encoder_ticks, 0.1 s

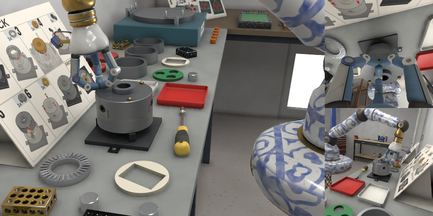R joints -18 46 -31 67 20 82 118, 590 8 111, -17 -1 -99, -63 -77 11, 6, tips 0 -10 132, 9 6 132, -10 6 132. Torso joints 451. Base. Camera 264 733 426, 21 -88 -42, -97 -24 0
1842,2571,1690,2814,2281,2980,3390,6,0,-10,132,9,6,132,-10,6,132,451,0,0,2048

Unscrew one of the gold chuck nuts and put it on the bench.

1881,2556,1764,2815,2233,2968,3090,0,0,-8,131,5,3,129,-5,3,129,451,0,0,2048
